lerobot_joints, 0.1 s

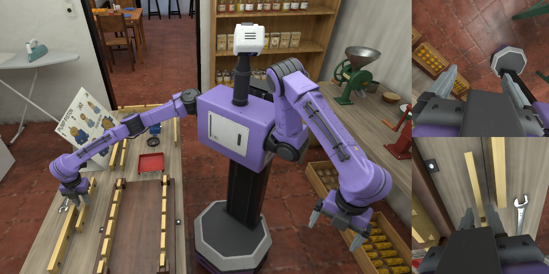R joints 70 36 121 55 -75 -118 6, 640 -349 61, 0 0 -100, 72 -69 0, 30. L joints 168 -14 -55 116 43 -82 -37, 314 477 299, 0 0 -100, 0 -100 0, 94. Torso joints 705. Base. Camera 794 446 898, -60 -51 -62, -64 77 0
{"right_j1.pos": 69.8, "right_j2.pos": 36.1, "right_j3.pos": 121.4, "right_j4.pos": 54.5, "right_j5.pos": -74.7, "right_j6.pos": -117.6, "right_j7.pos": 5.9, "right_grip.pos": 32, "left_j1.pos": 168.1, "left_j2.pos": -14.1, "left_j3.pos": -54.5, "left_j4.pos": 115.9, "left_j5.pos": 42.7, "left_j6.pos": -82.3, "left_j7.pos": -37.0, "left_grip.pos": 100, "t1.pos": 705.5, "forward.pos": 0.0, "left.pos": 0.0, "turn_left.pos": 0.0}

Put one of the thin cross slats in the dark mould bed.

{"right_j1.pos": 68.0, "right_j2.pos": 35.4, "right_j3.pos": 120.8, "right_j4.pos": 53.1, "right_j5.pos": -77.3, "right_j6.pos": -113.5, "right_j7.pos": 2.7, "right_grip.pos": 32, "left_j1.pos": 168.1, "left_j2.pos": -14.0, "left_j3.pos": -54.5, "left_j4.pos": 116.0, "left_j5.pos": 42.7, "left_j6.pos": -82.3, "left_j7.pos": -37.1, "left_grip.pos": 100, "t1.pos": 705.6, "forward.pos": 0.1, "left.pos": 0.0, "turn_left.pos": 0.0}
